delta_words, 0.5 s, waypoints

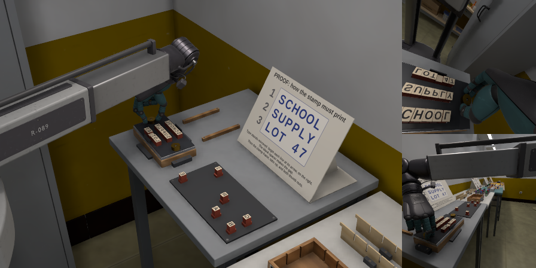R -184 909 1436, 0 100 1, -100 0 -9, 24, tips 15 28 122, 24 66 123, 6 67 122, -9 32 79, -18 32 70. Base. Camera 963, -2 56 83, 100 4 0

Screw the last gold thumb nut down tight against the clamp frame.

R down 2 cw 23 close 20t502521492i499489498m499489497r501499496l501499497 B500500500
